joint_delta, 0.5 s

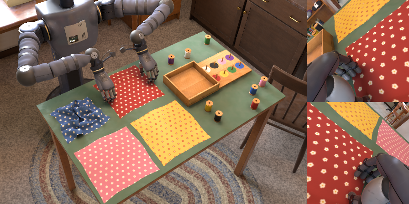R joints 94 28 -90 115 -124 88 -93, 515 -37 14, 3 1 -100, 100 1 3, 36, tips 16 25 123, 21 74 125, 4 78 124, -13 77 122, -27 79 109. L joints 100 55 -97 124 59 -76 74, 513 189 16, 2 0 -100, -100 -1 -2, 50, tips 15 -14 125, 21 -79 126, 4 -79 125, -13 -78 122, -28 -80 110. Torso joints 515. Base. Camera 1565 -580 1310, -52 41 -75, 58 81 4

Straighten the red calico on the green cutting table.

R497498495492490497501502t499496501i500500500m500496501r500495500l500495500 L494499498494486508500487t501489499i500506500m500503500r500506500l500506500
